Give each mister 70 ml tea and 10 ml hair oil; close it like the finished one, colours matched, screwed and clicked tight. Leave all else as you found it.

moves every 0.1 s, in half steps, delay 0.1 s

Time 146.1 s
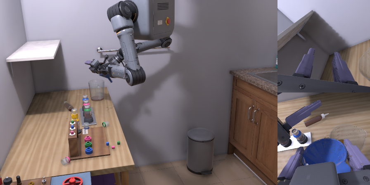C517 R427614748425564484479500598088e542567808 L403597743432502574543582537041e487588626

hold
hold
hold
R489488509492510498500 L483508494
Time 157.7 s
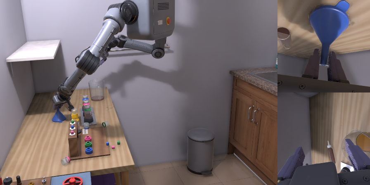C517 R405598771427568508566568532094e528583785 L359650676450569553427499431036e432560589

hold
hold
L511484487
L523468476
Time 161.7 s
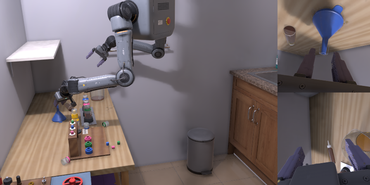C517 R405598771427568508566568532094e528583785 L364642671450568553427500431038e474590626

hold
R518510508508490498500 L517494509490512510506
R538522518516478496500 L535486521477526524516
R560534528527468494500 L556482535465538536500
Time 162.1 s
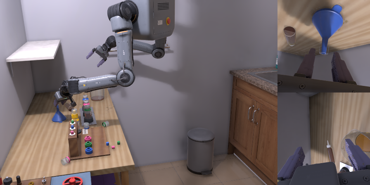C517 R406599771427568507565566536094e530583786 L365642671450569553425495434038e476590625

R573542535533458493500 L565478541458546544524e571482478
R581546537536452491500 L561474543455550546500e562480476
R581548537537452493500 L552474547451552544500
R580548535535452494500 L538474543448554539500
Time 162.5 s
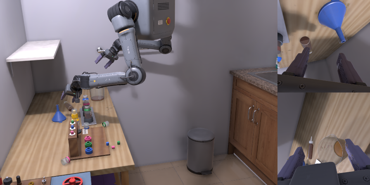C517 R421607779429571502553551568094e545575797 L378637679445568549416455469062e489586620

R581546537534452495500e573436548 L529478539447556532500
R579546538535450496500 L521478541445558529500
R579546538535450496500 L517478543446558526500
R578546536533452497500 L511478544448560525500
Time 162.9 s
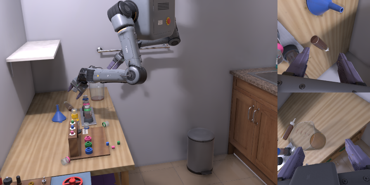C517 R439618787433574496523526594094e561562808 L385632689447573544431433527062e487584612

R574544534531454498500 L506480543448562522500e417500480
R560534528525462500500 L500482541450564517500e412506504
R540522519516474500500 L498484540451564511500e417516536
R519512510509488500500 L490486540450568510500e434528579
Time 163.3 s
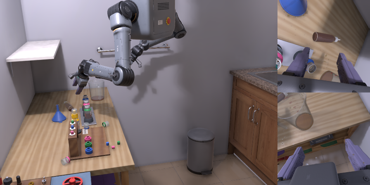C517 R456627795436576490488502599094e572548813 L387627699455582536473449582062e465585611

L488488539453570506500e456536626
L485492538455570502500e474534664
R500500500500500500500 L479502535458570499500e493522690
L469522538459572493500e487500684
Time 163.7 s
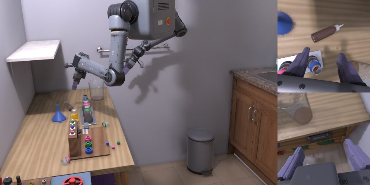C517 R457628795436576490485500599094e572548813 L384624706466590527517478596062e458591632

L462542542460570486500e455482636
L454558540464566481500e414470579
L450566533469564478500
L453568527475558480500
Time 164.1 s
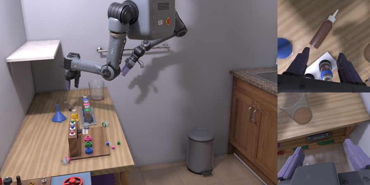C517 R458628795436576490485500599094e572548813 L374635716488599510569501573062e440585663

L459566521480550481500
L474560508489528488500
L491546500497508495500
L504530500
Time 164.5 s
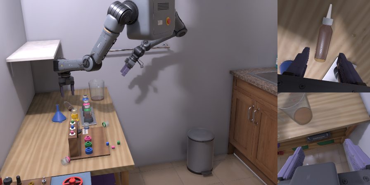C517 R457628795436576490485500599094e572548813 L366648719500600498587501549062e421575663

L504512502
hold
hold
L498524501500498500500
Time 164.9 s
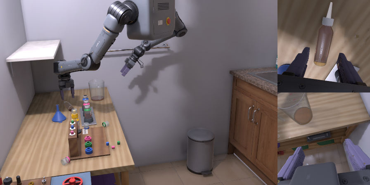C517 R457628795436576490484500599094e572548813 L367650719501600499587500549062e421575662

L496548500500496500500
L496556498501496502500
L497556499
L500552500
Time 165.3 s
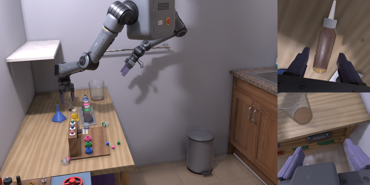C517 R457628795436576490484500599094e572548813 L366659719500600499586500551062e420574662

L500542500
L500524500
hold
hold
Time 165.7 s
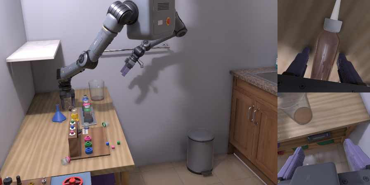C517 R458628795436576490484500599094e572548813 L366668719500600499586500551062e418572664

L500500500500498500497
L500500500500498500496
hold
hold
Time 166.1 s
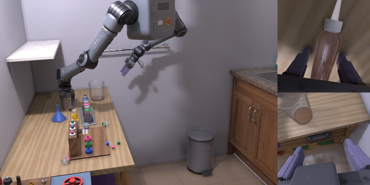C517 R458628795436576490484500599094e572548813 L366668719500600499586500552062e418573664

L500500500500500500497
hold
L500500500500500500497
hold
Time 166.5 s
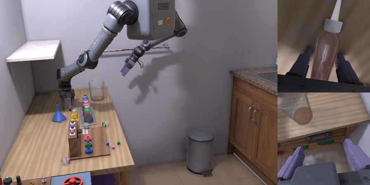C517 R458628795436576490484500599094e572548813 L366668719500600499586500552052e418573664

L500500500500500500497
hold
L500500500500500500497
hold
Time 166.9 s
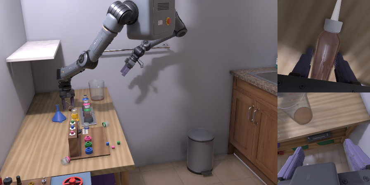C517 R458628795436576490484500599094e572548813 L366668719500600499586500552049e418573664

L500500500500500500497
hold
L500500500500500500497
hold
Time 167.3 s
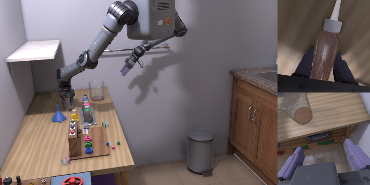C517 R458628795436576490484500599094e572548813 L366668719500600499586500552043e418573664

L500500500500500500497
hold
hold
hold
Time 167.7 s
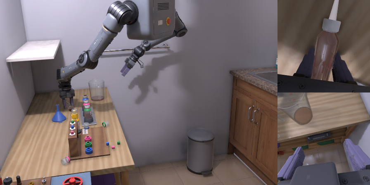C517 R458628795436576490484500599094e572548813 L366668719500600499586500551040e418573664

hold
hold
hold
L500478500e508508493
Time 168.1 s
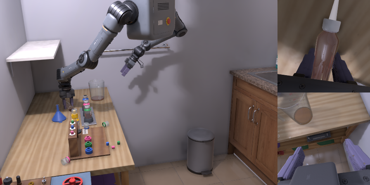C517 R458628795436576490484500599094e572548813 L366668719500600499586500551040e418573664

L501452502e513512486
R500500500 L503432501e514512488
L507422501502498499500e517516490
L524422505511482507500e544536480
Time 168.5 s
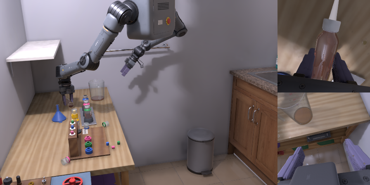C517 R458628795436576490484500599094e572548813 L367656719500600500586500552040e422576661

L542428509522464515500e582556467
L562432508530452517500
L569432509535446517500
L571436503541442516500
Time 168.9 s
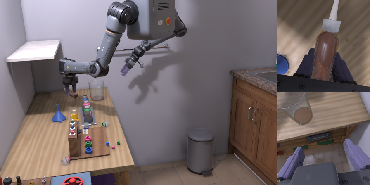C517 R458628795436577490484500599094e572548813 L377640721486598516568498574040e443588651

L572440498548440512500
L568452489552440503500e588506379
L559462487556438494500e587492391
L554472481558438488500e595484405
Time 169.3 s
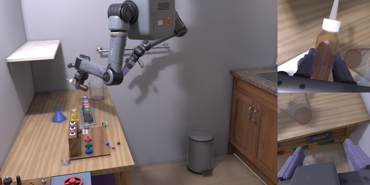C517 R458628795436576490484500599094e572548813 L390629719470588536535475590040e458591632

L550474474560440484500e612478425
L547476464562444479500
L542476460562446476500
L537478456561450470500
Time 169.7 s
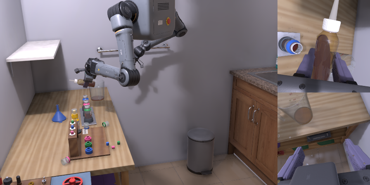C517 R458628795436577490484500599094e572548813 L401623714459572556489435575040e483586615

L532480452560454464500
L528480448560458459500
L524480445559462455500
L519478441560464452500
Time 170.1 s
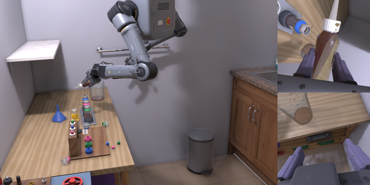C517 R458628795436576490484500599094e572548813 L408618703453555569449419529040e503577610

L510476437559466450500
L502474426555470443500e518470471
L491470415552472438500e503472464
L484470415547474437500e492476458
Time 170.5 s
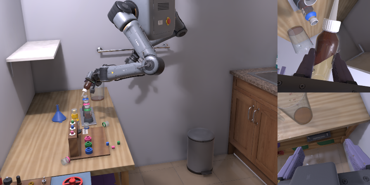C517 R458628795436577490484500599094e572548813 L411612686453540579417451475040e511567601

L481474419543478439500e486480462
L487498445530486460500
L493524476513494483500
L498534497504498495500
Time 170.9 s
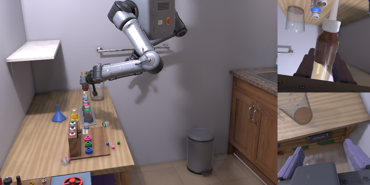C517 R457628795436576490484500599094e572548813 L408609671455535582411491455040e509565596

L500532500
L500530500
L500528500
L500518500
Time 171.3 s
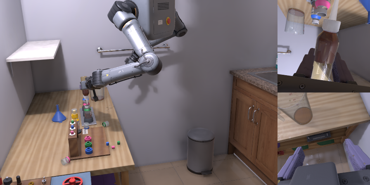C517 R458628795436577490484500599094e572548813 L408617671455535582411494454040e507567597

L500506500
hold
hold
hold
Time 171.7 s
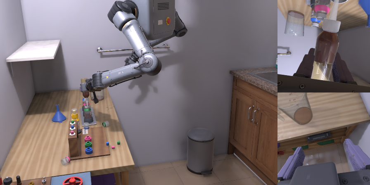C517 R458628795436576490484500599094e572548813 L408618671455535582411493454040e507567597

hold
hold
hold
hold
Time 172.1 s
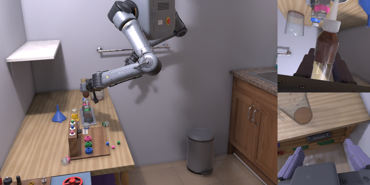C517 R458628795436576490484500599094e572548813 L408618671455535582411493454040e507567597

L500500500500500500490
L500500500500500500490
L500500500500500500490
hold
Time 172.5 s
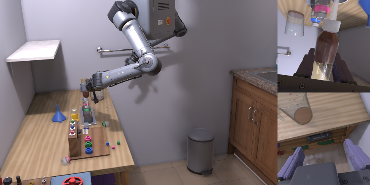C517 R458628795436576490484500599094e572548813 L408618671455535582411493454040e507567597

hold
hold
hold
hold
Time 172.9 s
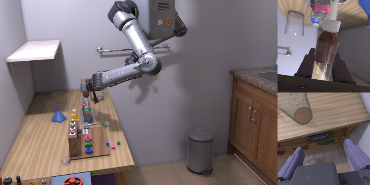C517 R458628795436576490484500599094e572548813 L408618671455535582411493454038e507567597

hold
hold
hold
hold
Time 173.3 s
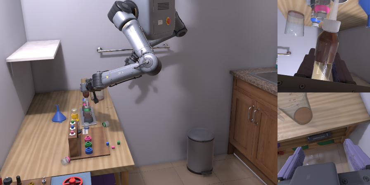C517 R458628795436576490484500599094e572548813 L408618671455535582411493454038e507567597

hold
hold
hold
hold
